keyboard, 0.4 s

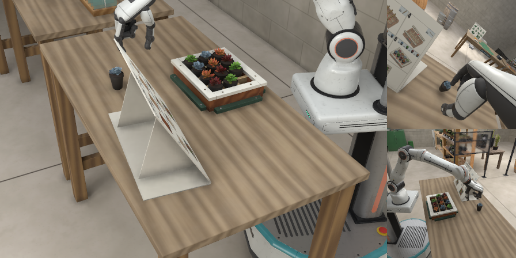R -187 764 1484, 1 100 0, -91 1 -41, 42, tips 21 23 177, 21 110 178, 9 62 105, -14 57 94, -30 55 84. Base. Camera 914, 1 60 80, 100 -1 0

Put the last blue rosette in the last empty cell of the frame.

> a55 f19 s20 e9
